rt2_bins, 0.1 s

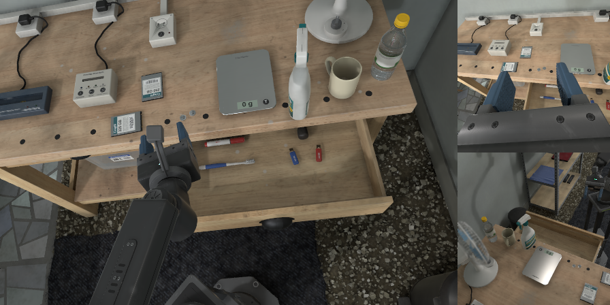R 267 223 491, 52 79 -31, 84 -54 5, 62. Camera 182 -128 1068, 22 37 -90, 65 -75 -15

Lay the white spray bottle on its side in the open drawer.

0 146 129 122 126 127 106 138
